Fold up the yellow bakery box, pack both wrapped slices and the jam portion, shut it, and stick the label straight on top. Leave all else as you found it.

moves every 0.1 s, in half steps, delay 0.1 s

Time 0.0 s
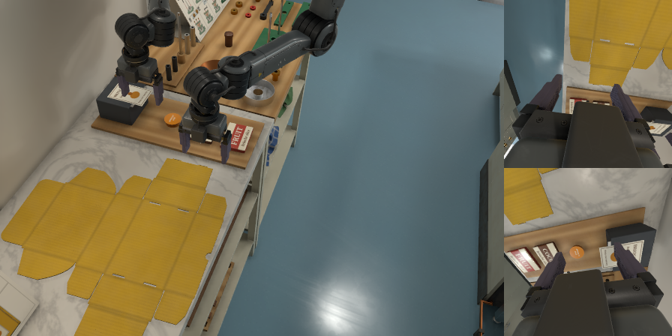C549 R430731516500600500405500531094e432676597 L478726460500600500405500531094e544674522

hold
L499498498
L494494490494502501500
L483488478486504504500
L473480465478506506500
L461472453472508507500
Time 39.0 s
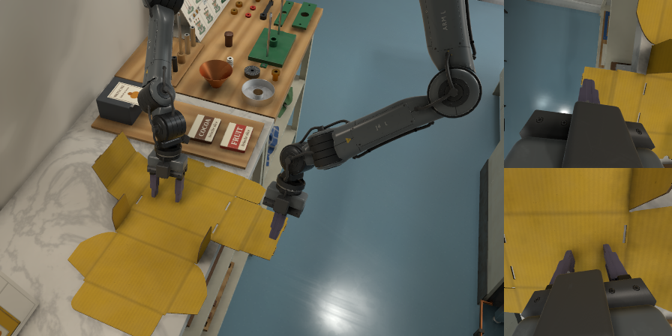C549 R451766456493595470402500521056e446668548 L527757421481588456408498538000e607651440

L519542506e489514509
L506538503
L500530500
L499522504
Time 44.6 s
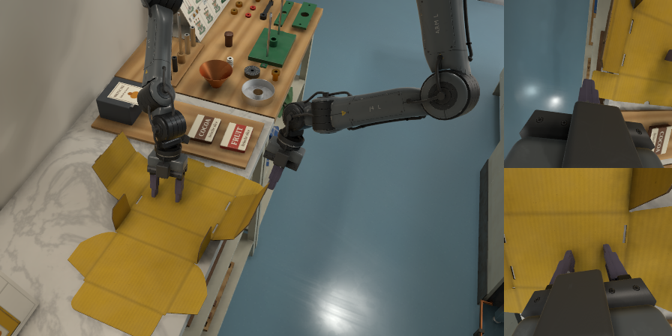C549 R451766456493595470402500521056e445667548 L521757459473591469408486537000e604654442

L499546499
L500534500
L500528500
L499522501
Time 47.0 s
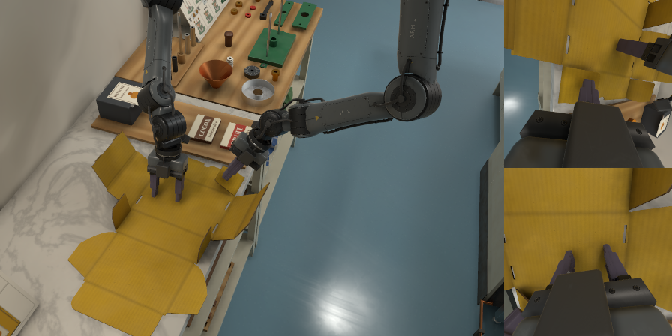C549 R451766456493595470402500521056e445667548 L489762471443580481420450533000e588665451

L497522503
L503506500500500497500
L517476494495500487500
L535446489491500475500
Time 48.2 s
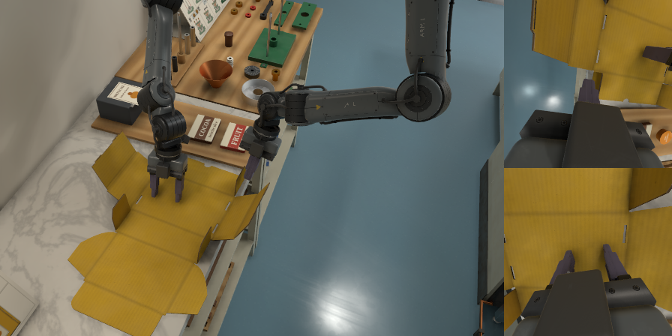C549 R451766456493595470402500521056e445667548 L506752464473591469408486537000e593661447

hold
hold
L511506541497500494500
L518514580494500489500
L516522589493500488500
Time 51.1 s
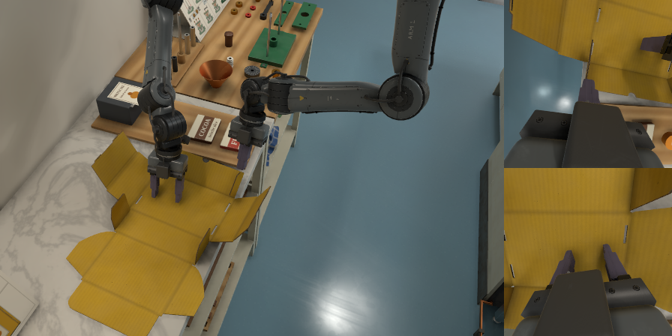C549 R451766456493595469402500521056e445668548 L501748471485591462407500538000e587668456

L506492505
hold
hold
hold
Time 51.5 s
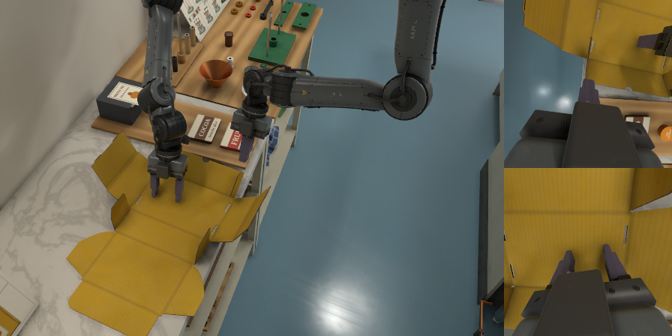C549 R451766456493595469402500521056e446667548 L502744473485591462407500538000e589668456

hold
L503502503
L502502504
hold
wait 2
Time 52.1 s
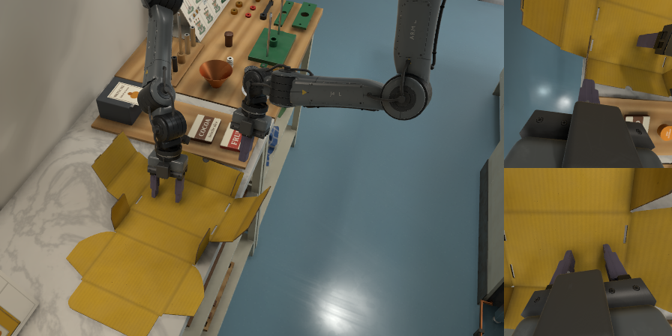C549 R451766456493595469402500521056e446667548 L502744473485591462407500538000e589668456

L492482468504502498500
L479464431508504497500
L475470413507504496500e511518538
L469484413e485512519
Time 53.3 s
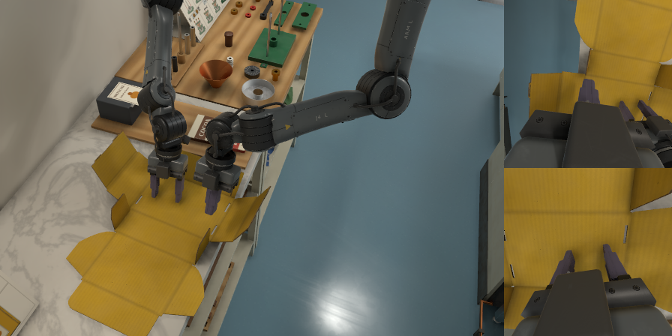C549 R451766456493595469402500521056e446667548 L481740420486593467408500540000e572666455

L466532416e433466472
L468538420
L475548441
L486558462
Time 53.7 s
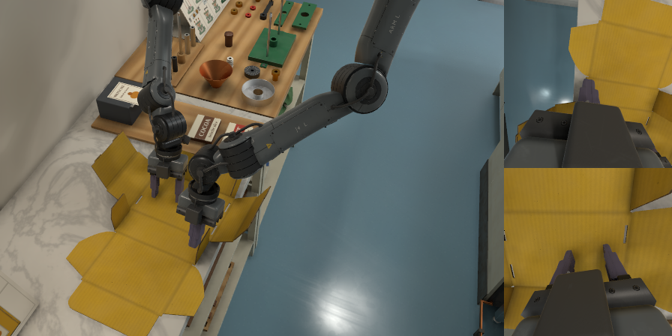C549 R451766456493595469402500521056e446667548 L473748403486594468408500540000e556658451

L497556483
L500542497
L506522511
L511500521
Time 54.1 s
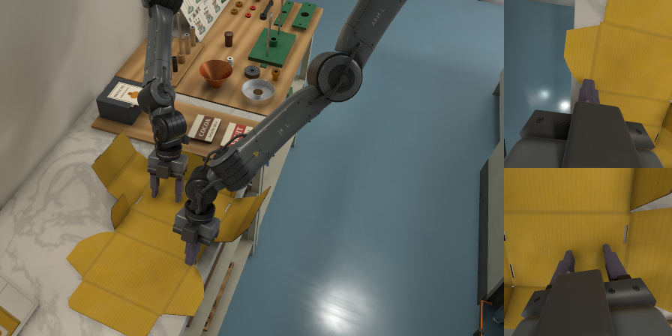C549 R451766456493595469402500521056e446668548 L472757402485593467408499540000e547656454

L516486524
L514478526
L515474533
L518474542
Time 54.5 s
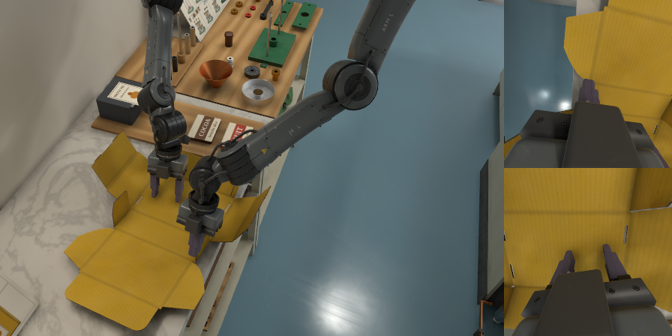C549 R451766456493595469402500521056e446667548 L474753406485593467408500540000e555660453

L520478549e545516501
L523484554
L524492556
L526502557
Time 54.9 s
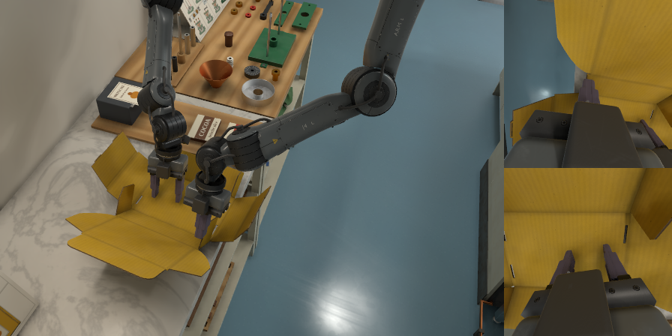C549 R451766456493595470402500521056e446667548 L478746415485593466408500540000e566663453

L525512559
L525520559
L522526553
L520530543
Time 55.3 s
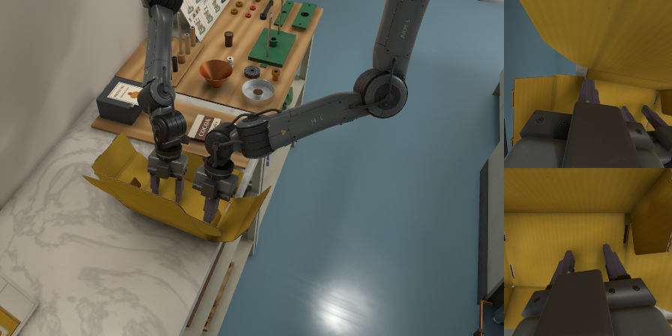C549 R451766456493595470402500521056e446667548 L482747426485593466408500539000e574667456

L515530531
L510526518
L507520507
hold
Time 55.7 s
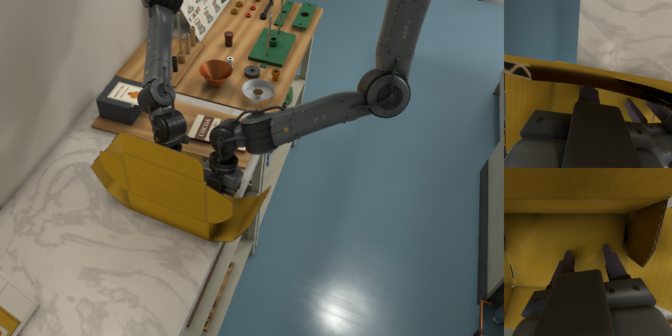C549 R451766456493595469402500521056e446667548 L484749431485593467408500539000e576669458

hold
R503502508500500500522
R503486508
R502460504
R500436500
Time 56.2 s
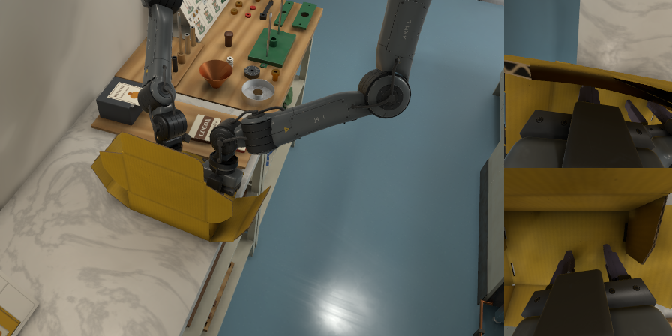C549 R452765457494595470402500521056e445668549 L484749431485593467408499540000e576669458

R500424508
R499420518501496501500
R494432530503478508500
R491452538505458515500
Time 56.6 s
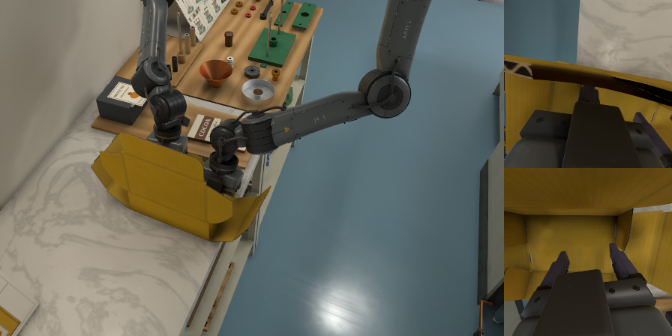C549 R451749458493595469402499520078e441667556 L484749431485593467408499540000e576669458

R490468548506446520500e451472526
R490476554506440522500
R489480558505440524500
R491484563506440522500
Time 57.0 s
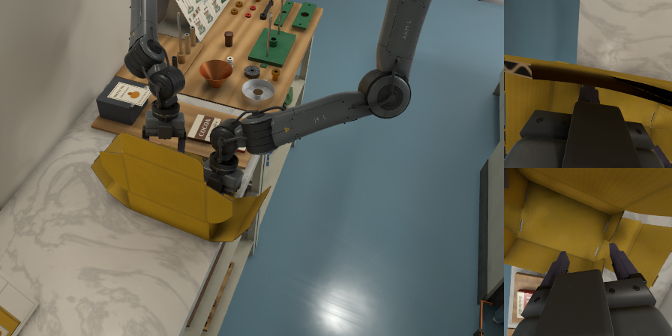C549 R449740468491595470403485481078e431661563 L484749431485593467408499540000e576669458

R488488560508440524500
R489492556508440524500
R490510546506440522500
R490530531505442521500
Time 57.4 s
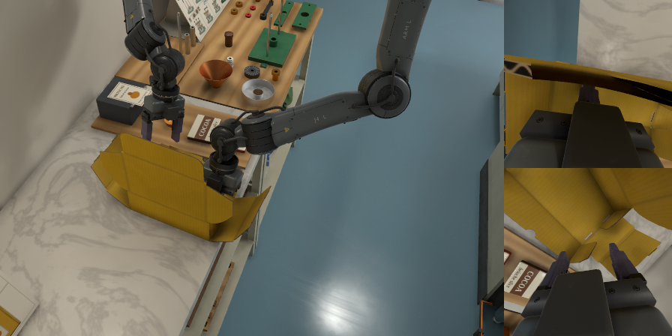C549 R446737481487594469426470439078e421653571 L484749431485593467408499540000e576669458

R492540520503450520500
R492538512503458517500
R496524507503476508500
hold
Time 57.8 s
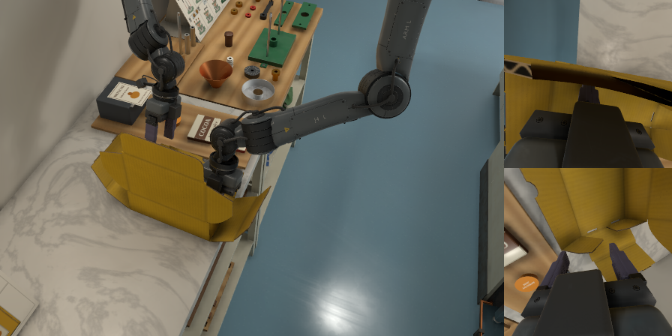C549 R444744486486593467460464415078e418649573 L484749431485593467408499540000e576669458

R500502503500500500500
hold
hold
R501500501
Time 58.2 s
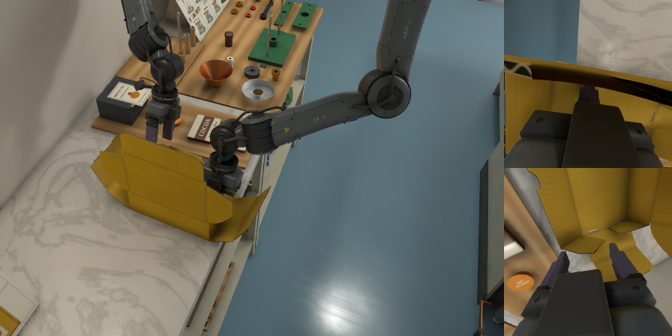C549 R444745486486593467463464414078e418649573 L484749431485593467408499540000e576669458

hold
R504500501
R504500501
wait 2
R495504485504500498500
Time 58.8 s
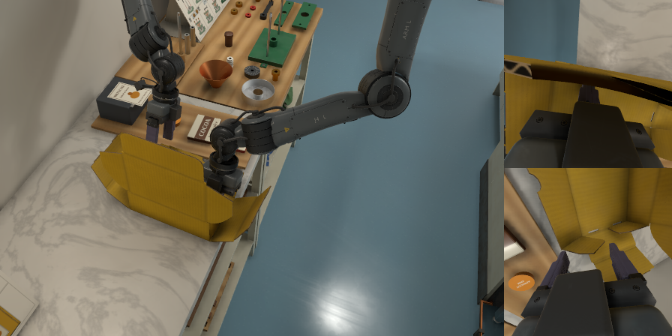C549 R444745486486593467463464414078e418649573 L484749431485593467408499540000e576669458

R488508466508500497500
R480502445513500495500e510506430
R475498436518500492500
R474506434524500489500
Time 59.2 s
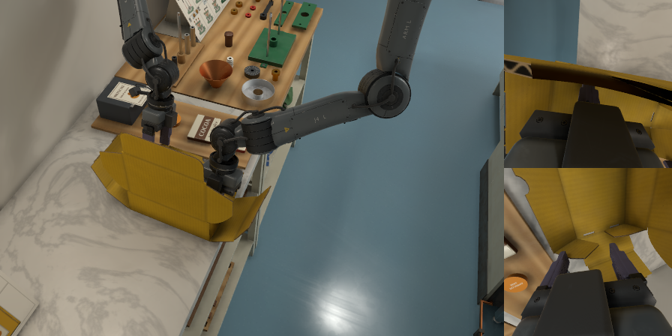C549 R442745479488596473462471412078e420650564 L484749431485593467408499540000e576669458

R483520451528500488500
R490528464527500489500
R493530472524500489500
R498528487515500492500
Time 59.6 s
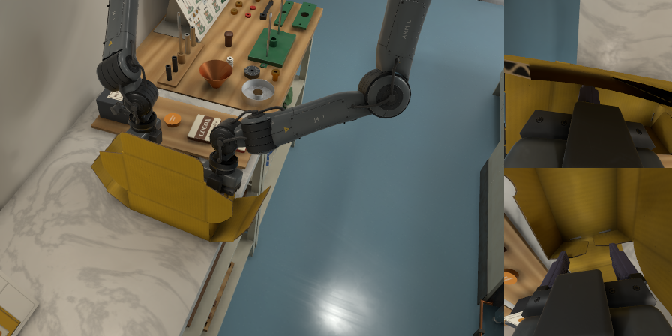C549 R437747467497600492461491408078e427651541 L484749431485593467408500540000e576669458

R501524499507500498500
R503520506
hold
hold
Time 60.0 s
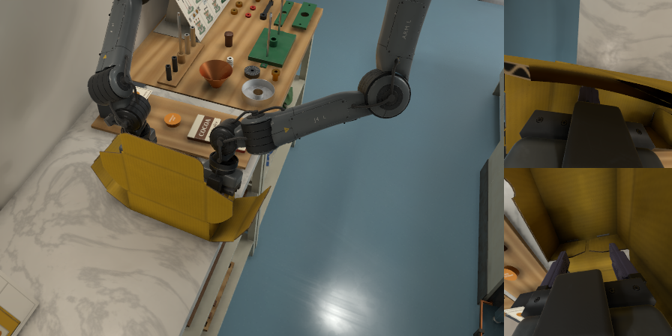C549 R436749463500600501461501408077e432649530 L484749431485593467408500540000e576669459

L506504503500500500540
L506488503500500500540
L504468504501500499540
L503448503500500500540
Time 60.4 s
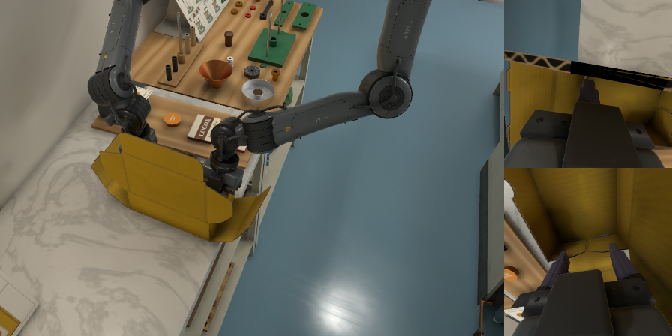C549 R436749463500600500461500408078e432649530 L485747431485593467408500540000e577669459

L511432500500500500540e519506506
L527424495500500500540
L552442486500498511535
L577466479501498523500
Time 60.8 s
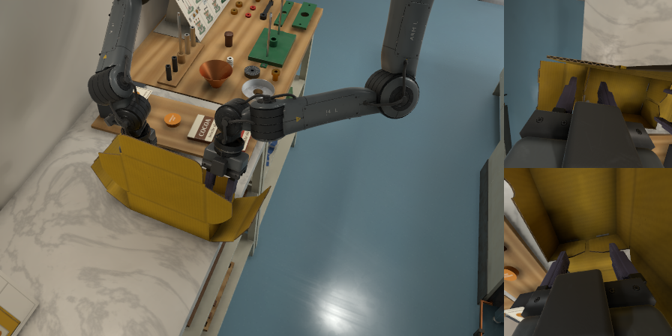C549 R436749463500600500461500408078e432650531 L490730430482593467408496539056e587671462

L590484474499498524500
R506516511500500500500 L588492473499498524500e628460483
L590498474499498524500e625448483
L590502474499498524500
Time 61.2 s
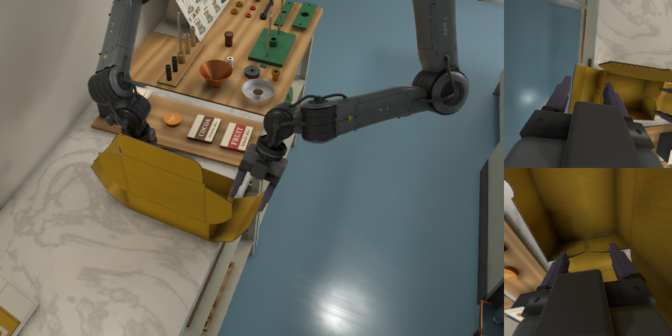C549 R436749463500600500461500408078e432649531 L510728424465587466410479538062e614663459

L580522479499498524500
L569544482501498520500
L544570491500500511500
L518590498
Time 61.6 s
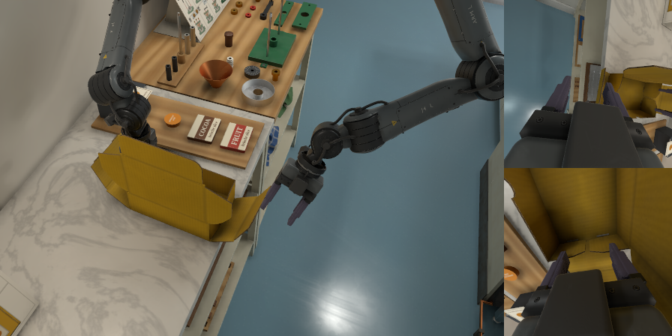C549 R436749463500600500461500408078e432649531 L524737419454582466413466537062e629657462

L504598504
L500590503
L502556504
hold
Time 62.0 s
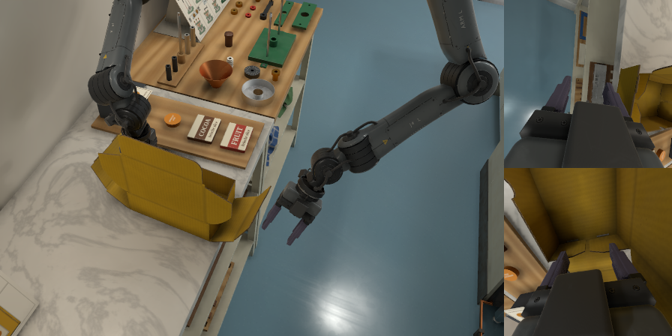C549 R436749463500600500461500408078e432649531 L524754419453582466414466537062e623662465

hold
L503502503
L496500504501500501500
L465492517508500515500e490506502
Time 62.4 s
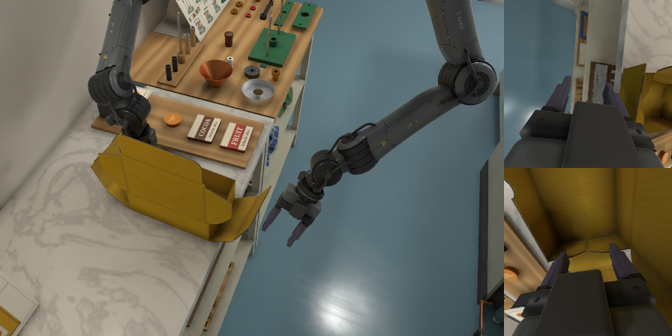C549 R436749463500600500460500408078e432649531 L524754419453581466414466537062e622663466

L433484530512500528500e480512506
L421478538515500533500e476518511
L421474538514500535500e475518515
L428476536514500535500e475518515
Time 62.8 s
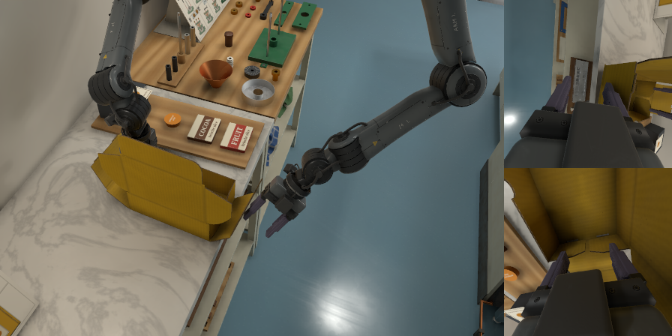C549 R436749463500600500460500408078e432649531 L509750425437573473423445533062e619665467

L432480535514500532500
L439486530512500525500
L443494529508500515500
L450502524
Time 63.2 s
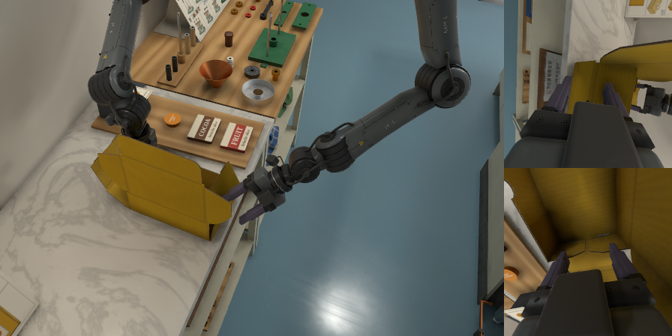C549 R436749463500600500460500408078e432649531 L494746432423560479437427527062e612670471

L457508523497500494500
L467512518492500482500
L476512514489500473500
L488512510488500469500
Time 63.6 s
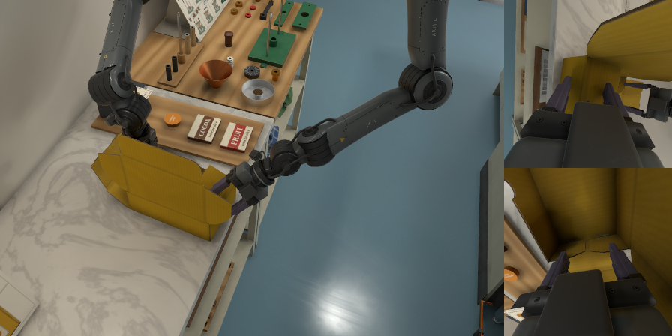C549 R436749463500600500460500408078e432649531 L485748436427564477432433529062e604673473

L495512509486500468500
L496512507486500465500
L496514507486500465500e460502487
L497518506485500464500
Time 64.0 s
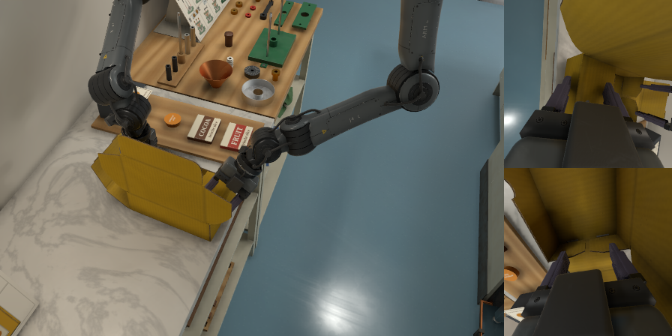C549 R436749463500600500460500408078e432649531 L482750437447578468417458536062e595674471

L500524506485500464500
L502530504486500465500
L506536503488500466500
L511536500488500469500
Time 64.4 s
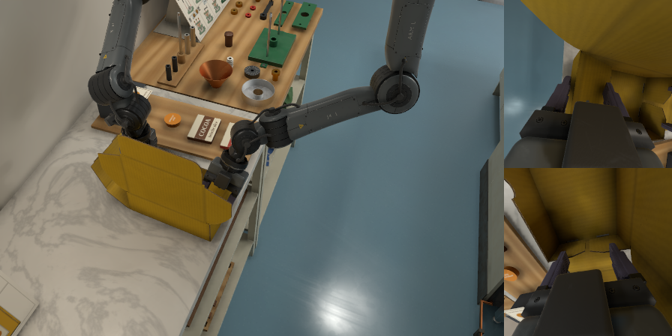C549 R436749463500600500460500408078e432649531 L482756437468585459409484539062e583674470

L520534497491500475500
L524530495492500479500
L525522494492500482500
L520512497494500486500
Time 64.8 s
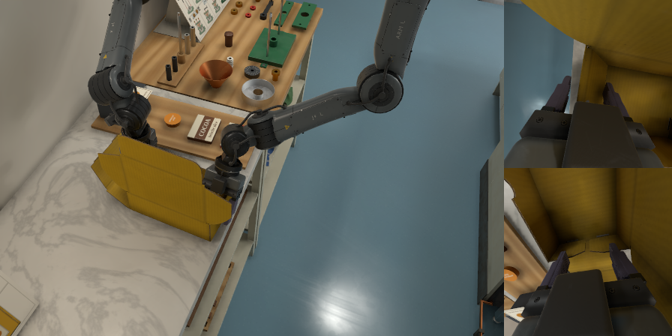C549 R436749463500600500460500408078e432649531 L485761436481586453408502540063e576674469

L514506500497500489500
L508504500
hold
hold
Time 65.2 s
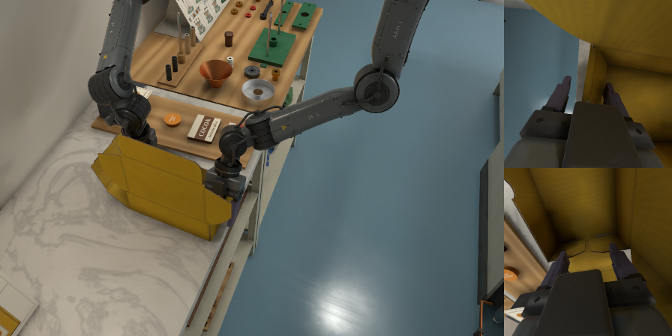C549 R436749463500600500460500408078e432649531 L487762435485586452409507540063e575673468

hold
L504502501499500499460
L504502501499500499460
L504502501500498500460
L504502501500498500460
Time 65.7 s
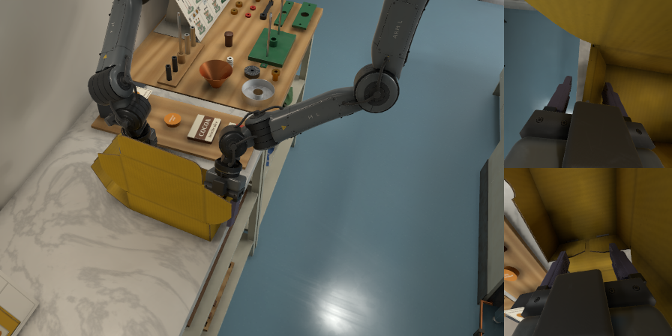C549 R436749463500600500460500408078e432649531 L487762435485586451409507540052e575673468

L507502501500500500464
L511502497500500497500
hold
hold
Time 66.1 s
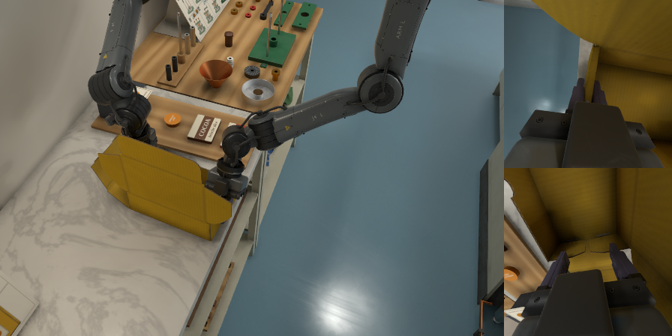C549 R436749463500600500460500408077e432649531 L487762435483586453408504540015e577673468

R503514508 L499504504498498496500
R503512506 L499504504502500504500
R502508504 L499502504503500508500
R501504501 L502502504505500510500
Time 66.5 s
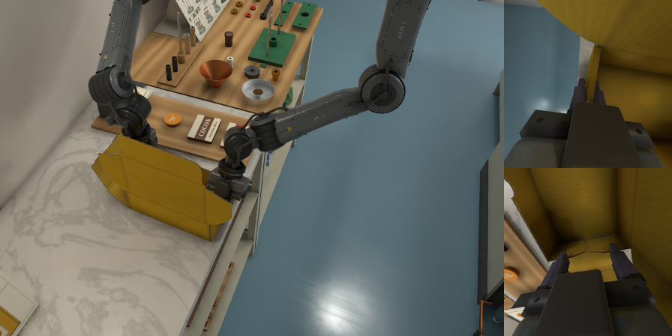C549 R436749463500600500460500408078e432649531 L487762435480587454408501540013e578674469

L502504504
R500504500 L500504503500500497500
L500508503497500492500
R500504503 L500516503
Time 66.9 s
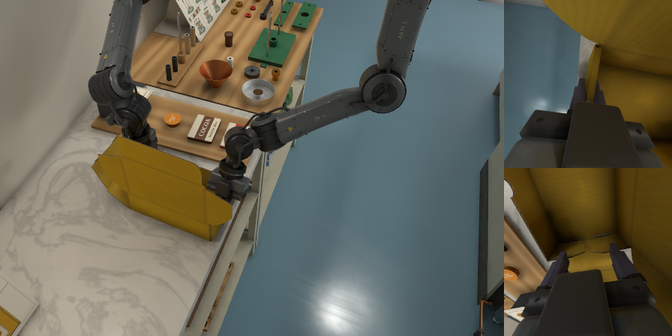C549 R436749463500600500460500408078e432649531 L488762435481587454408500539013e579674469

L499524504
L499530504
L500530503
L502530504499500499505
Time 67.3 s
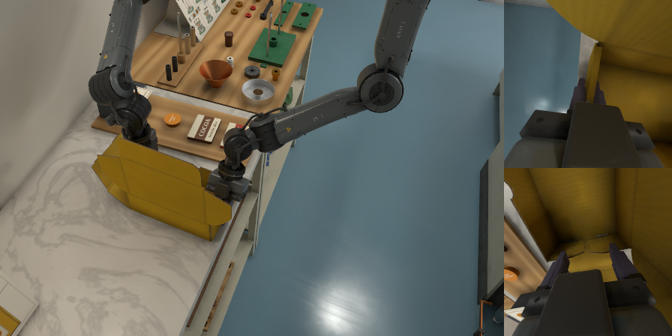C549 R436749463500600500461500408078e432649531 L488763435481587454408501539014e577674470

L502526504500500500500
L502520504
L500518503499502501500
hold
R499504504
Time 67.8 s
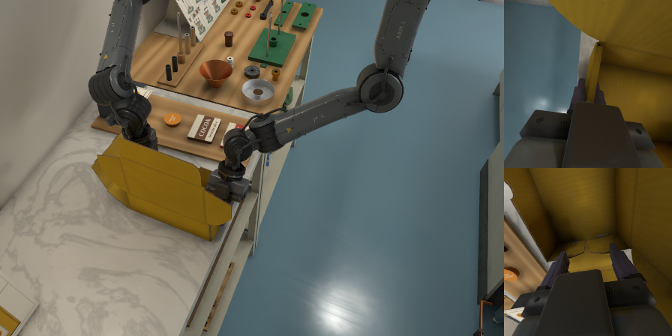C549 R436749463500600500460500408078e432649531 L487764435481587454408500539013e577674470

hold
hold
L500516503
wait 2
R499490504500500500484
R499476504
R499458501
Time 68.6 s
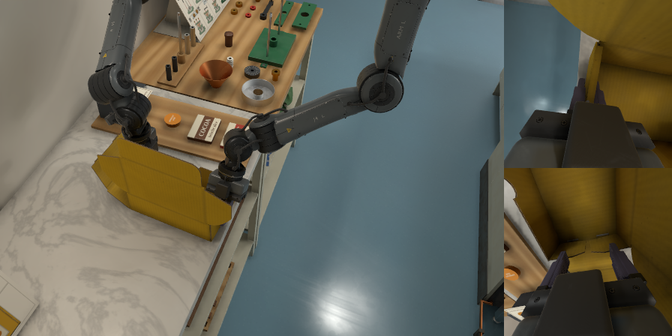C549 R436747463500600500460500408078e431649531 L487764435481587455408500539013e577674470

R497446503
R489432506500502500500
R478428509498508496500e462468517
R471446511494530489500e459472530
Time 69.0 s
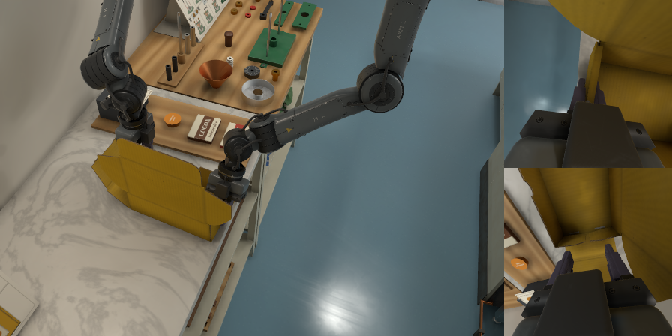C549 R435734464500600499459499409062e427646534 L487764435481587455408500539013e577674470

R466470512490552482500e466490551 L500516503
R464488515485560478500
R457496514485560478500
R450500516485560478500
